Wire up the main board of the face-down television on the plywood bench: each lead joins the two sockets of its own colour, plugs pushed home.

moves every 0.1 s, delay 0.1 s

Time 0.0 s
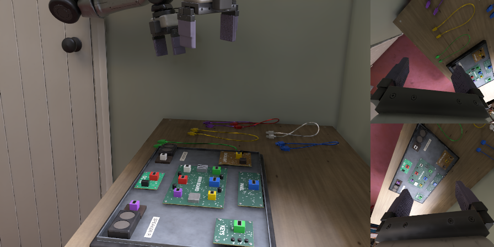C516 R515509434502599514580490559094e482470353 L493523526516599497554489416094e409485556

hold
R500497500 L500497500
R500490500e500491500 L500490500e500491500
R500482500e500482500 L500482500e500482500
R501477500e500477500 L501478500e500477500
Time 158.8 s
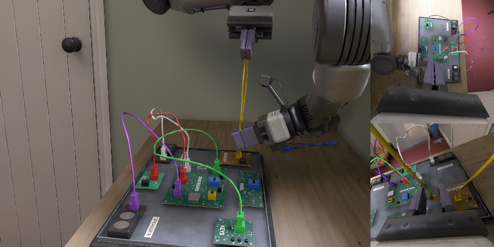C516 R531562438410541518524510596030e555498363 L535515442480575436404500530001e486478529

hold
hold
hold
hold
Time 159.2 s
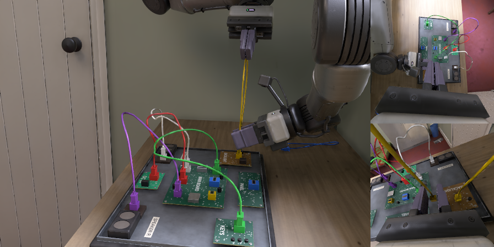C516 R531562438410541518524510596018e555498363 L535515442480575436404500530001e486478529

hold
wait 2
R498500495 L497502498
R497500489501500500500 L493505496
R494500479503499500500 L487510492
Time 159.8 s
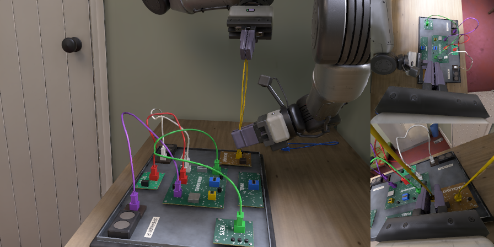C516 R531562438410541518524510596013e555498363 L535515441480575436404500530001e486478528

R492500471505499500500 L482514489
R489500463505499500500 L477518486
R487500459505498500500 L474520484
R485501457504498500500 L472522483
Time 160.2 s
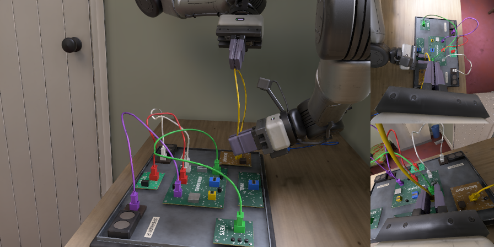C516 R528562428410540519523505597013e553496353 L529520438480575436404500530001e481481526

R484502459503498500500 L472522483
R484503462501497500500 L472522484
R485505466500497500500 L473522484
R486506474500497500500 L476519486500499500500
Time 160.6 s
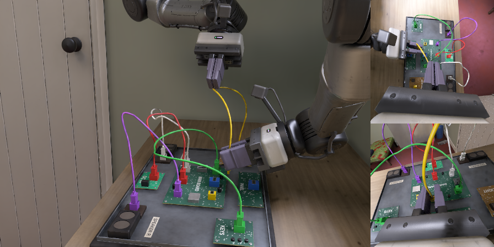C516 R521562408410539518520500598013e550490340 L516531430480575436405500530001e473484521

R486507481 L480516488
R488506490500498500500 L486511493
R490504496 L491507495
R493502500
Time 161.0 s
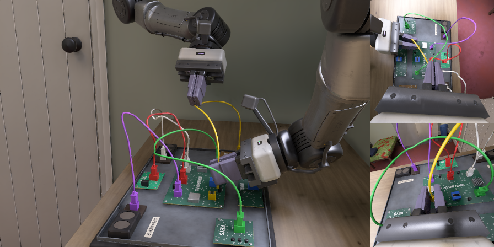C516 R516565400409539515516500599013e548488337 L507537425481574436404500529001e467486517

R495501500
hold
hold
L500500500
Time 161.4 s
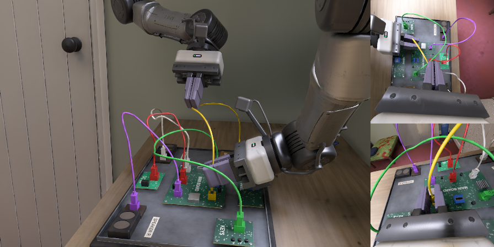C516 R513566399409539515516500599013e547488337 L506538424481575436404500529001e466486517

hold
R500500501
R500501501
hold
R500503500
R500504500
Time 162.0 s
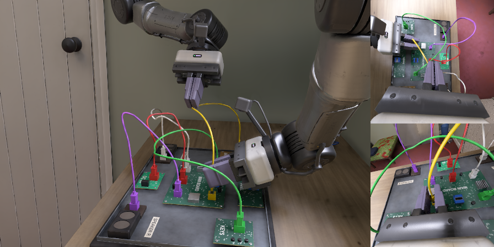C516 R513566400409539515516500599013e547489337 L506538424481575436404500529001e466486517

R500506500
R500507500
R500508500
R500509500
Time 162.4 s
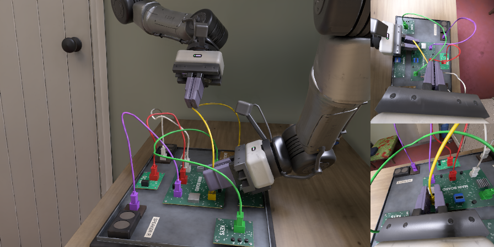C516 R514568400409538515516500599013e547489339 L506538424481575436404500529001e466486517

R500509500
R499508500
hold
hold
